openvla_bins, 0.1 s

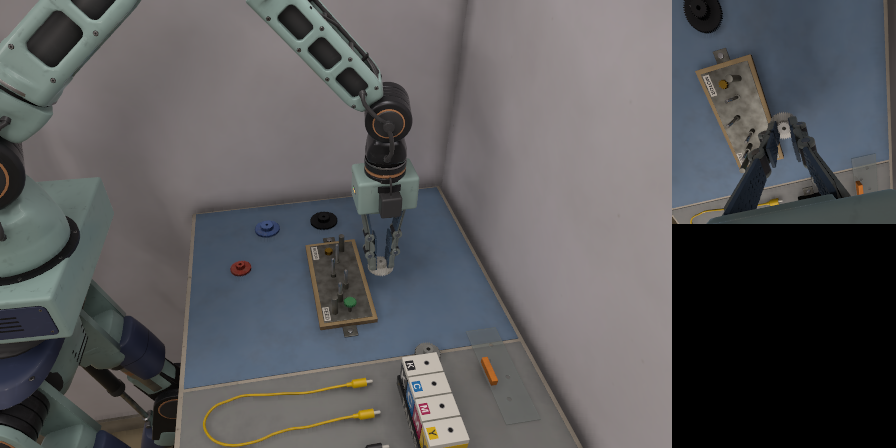R 79 57 899, 2 76 64, 99 -12 11, 18. Camera 1515, -2 -77 -64

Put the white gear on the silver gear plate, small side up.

117 120 130 128 128 128 19
